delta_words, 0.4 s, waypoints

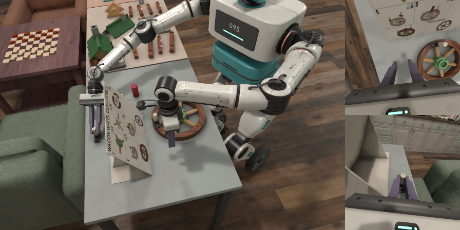R -383 866 644, 0 53 -84, -100 0 -1, 16. L -44 766 523, -1 100 -1, -19 0 98, 39. Base. Camera 910, -4 77 64, 100 5 0

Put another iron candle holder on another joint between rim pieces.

R right 29 up 88 away 119 tipaway 3 ccw 14 tipleft 1 close 16 L right 0 B500500500
